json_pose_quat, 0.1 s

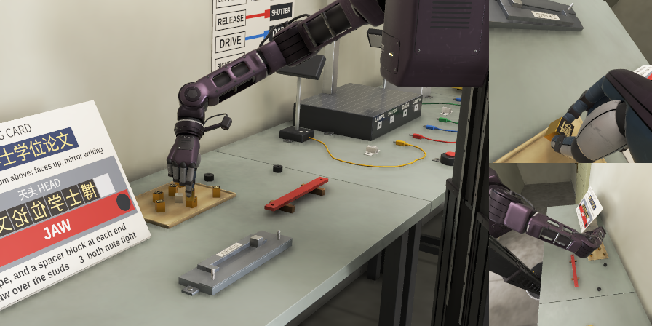R 466 -248 862, 0 0 -100, 21 98 0, 6, tips 13 26 104, 14 51 105, 6 37 56, -8 34 50, -18 33 45. Base. Camera 489 1350 1448, -8 -95 -31, -100 8 3
{"arm": {"position": [0.466, -0.248, 0.862], "rotation": [0.001, 0.105, 0.994, 0.000], "gripper": 0.006, "thumb": [0.013, 0.026, 0.104], "index": [0.014, 0.051, 0.105], "middle": [0.006, 0.037, 0.056], "ring": [-0.008, 0.034, 0.050], "little": [-0.018, 0.033, 0.045]}, "base": [0.000, 0.000, 0.000]}

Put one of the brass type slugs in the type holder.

{"arm": {"position": [0.440, -0.204, 0.878], "rotation": [-0.001, -0.010, 1.000, 0.000], "gripper": 0.000, "thumb": [0.014, 0.037, 0.100], "index": [0.015, 0.040, 0.101], "middle": [0.006, 0.037, 0.055], "ring": [-0.008, 0.034, 0.049], "little": [-0.018, 0.034, 0.044]}}
